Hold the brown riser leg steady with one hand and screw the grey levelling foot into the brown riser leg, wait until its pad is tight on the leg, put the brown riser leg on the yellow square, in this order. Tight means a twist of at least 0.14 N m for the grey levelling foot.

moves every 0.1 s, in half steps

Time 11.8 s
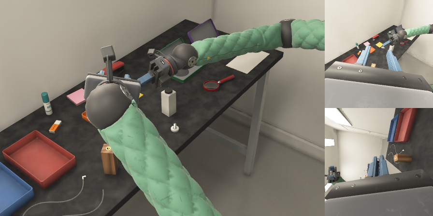C540 R473687504420515441487591540007e625693601 L472633442491534594597523501047e561677318

R496444497465496506500e485484501 L501510571496504500500
R497442499463496507500e485492496 L500510573496504500500
R498440496463498507500e488540475 L500512573495504503500
R498442496463498507500e490600443 L502512577495504503500
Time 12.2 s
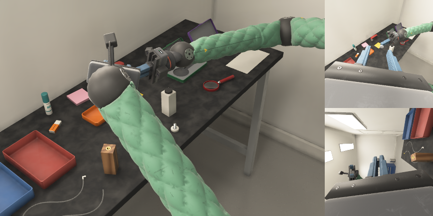C540 R472675504422495438482597515006e625691601 L472636458494537593597524497047e557675329

R498442496462496505500e490640416 L499510576495504503500
R497442499462496505500e487644402 L498510574495504503500
R496444502463496507500e482632395 L499510572495504503500
R496442502463496507500e477618393 L502510572496504502500
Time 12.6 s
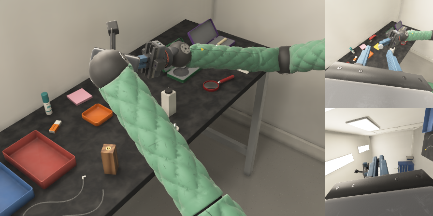C540 R471666505424478439478597492007e624715586 L471638473496540591597525493047e553672341

R498442501463496507500e473600395 L501512571496504500500
R498440501462498505500e468590393 L501514575494504501500
R497444504463498507500e466578394 L501516571495504503500
R499456503471498505500e469560410 L502518555496502502500
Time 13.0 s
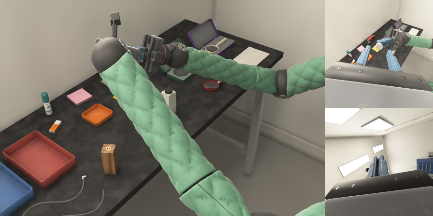C540 R470655506427459446475591466007e619732569 L471642489499544590596525489047e551669354

R501466502479498503500e474542428 L502514537498502501500
R502478499487498502500e481526452 L504506518
hold
R504494498 L504496498
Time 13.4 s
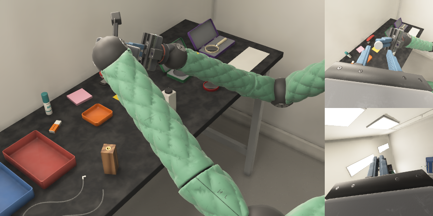C540 R469651506428452449474586456007e617737561 L471645494500545590596525488047e550669358

hold
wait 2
L504494498
L507492496
hold
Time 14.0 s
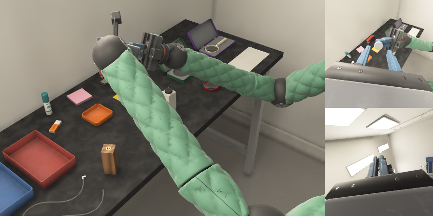C540 R469651506428453449474586457007e617737561 L471644494500545590596525488047e550669358

hold
hold
L501502506
L502506517
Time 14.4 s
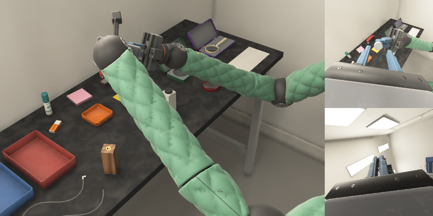C540 R469651506428453449474586457007e617736561 L471645495500545590596525488047e550669358

L502512526
L501512529499498503500
L501512524
L501508520
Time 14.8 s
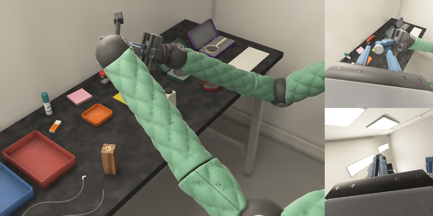C540 R469651506428452449474586457007e617736561 L471648501499545589596526488047e550670363

L502504513
L503500510
hold
hold
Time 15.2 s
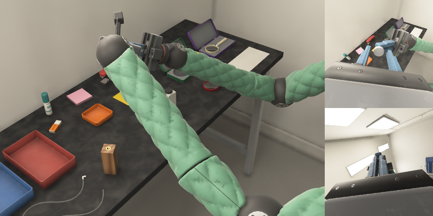C540 R469651506428453449474586457007e617736561 L471649503499545589596526488047e550670365

L503496496500500500460
L503496496500500500460
L504496498500500500460
L504496498500500500464
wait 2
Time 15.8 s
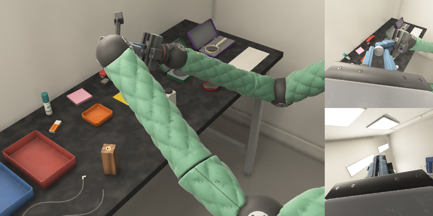C540 R469651506428453449474586457007e617736561 L471649503499545589596526488029e550670365

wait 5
R504496498500500500522
hold
hold
hold
R504494498
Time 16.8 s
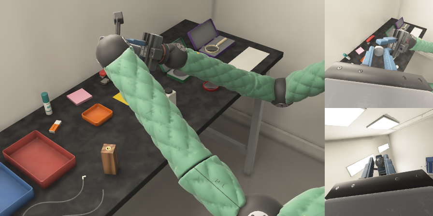C540 R469651506428453449474586456029e617736561 L471649503499545589596526488029e550670365

hold
R512502503
R526514512
R533526513507504501500
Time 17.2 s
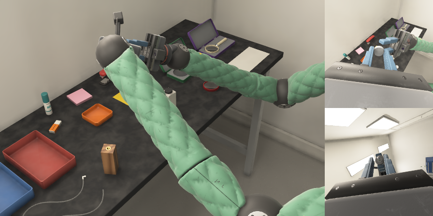C540 R472653508428453449474586457029e619738561 L471649503499545589596526488029e550670365

R530536503518508500500
R519538489527510500500 L501502493496500500500
R507540474531512500500 L496518487489500501500
R501540466533514499500 L490536476480500501500e494474505
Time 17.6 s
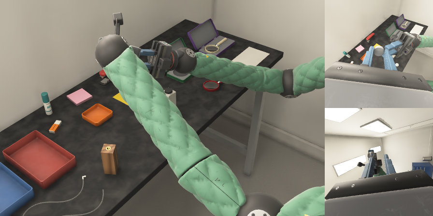C540 R475662505424463447471593476029e626733571 L470652502499550587596525487029e550669365

R500540464533514499500 L486552467472498498500
R501532466530512498540 L484552463468498498500
R503528470527508500540 L487548469470500499500
R504520476524508499540 L490540471475500499500
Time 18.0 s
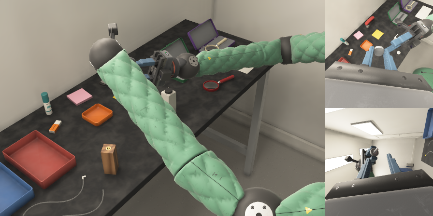C540 R475670499419474447471596498056e625707593 L466664495499567575596521483029e549663363

R504524476521508498527 L491538473476500501500
R500520482524510499500 L487542469473500500500
R503532474529510499500e462428514 L488552466470500499500
R502534472530512498500e462444505 L484556463467500501500
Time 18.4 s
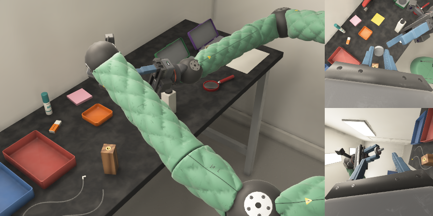C540 R474676495416483449472595515072e619682603 L463673490499578562596518479029e548659364

R500538469532514498500e461460497 L482558460464500500500
R500538469535514498500e458466492 L483560457462500499500
R500538469535512498500 L482562455462500499500
R502540468535512498500 L482562455462500499500
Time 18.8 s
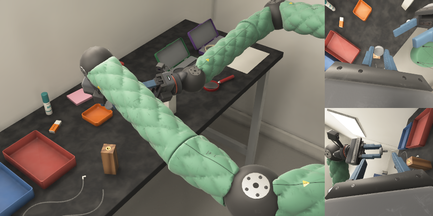C540 R474686489410497456476587543072e612673603 L458688481500593536596510475029e547653369

R502540468535514498500 L482562455462500499500e502480568
R500540469535514498500 L484560459462500501500e501480575
R501538470535514498500 L489560468462500501500
R503538470535514498500 L495556476467500501500
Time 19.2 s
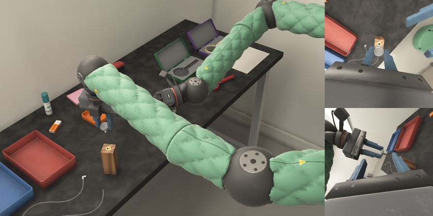C540 R473694483407507465482576563072e604670599 L455701474500599513596504473029e548650378

R503538470535514498500 L502542486473500500500
R501538470535514498500 L503524492484478499500
R502538468535514498500 L505506497494442501500
R503538470535514498500 L505498496498418501500e508504539
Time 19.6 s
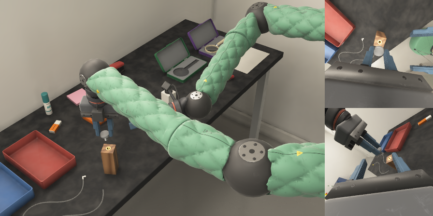C540 R473704477404517479491555583072e595672593 L454707472500600500600500500029e548650384

R503538470533514499500 L505496497500414500500
R501536470533514499500 L504496500502428499500
R498536474533514499500e450516453 L504498500500452500500
R496538478535514498500 L504498500500474500500
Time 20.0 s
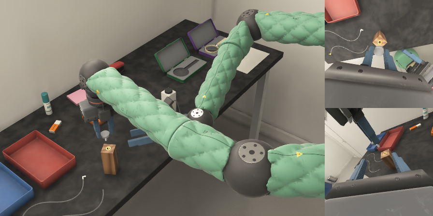C540 R473711472403521491499536593072e585675585 L454707472500600500591500542029e549651385

R492536484533514499500
R488536490533514499500
R483536497536514500500
R480530501531512500500
